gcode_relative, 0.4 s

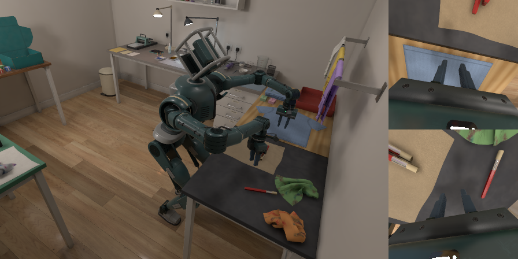R 448 -102 838, 8 -11 -99, 67 -73 14, 36. L 499 285 864, 0 0 -100, -100 1 0, 30. Base. Camera 576 -1010 1592, -39 73 -57, 86 50 6

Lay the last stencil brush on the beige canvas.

T1 G91 G1 X11.2 Y-78.6 Z-5.6 A5.5 B3.0 C-12.9 S35.7
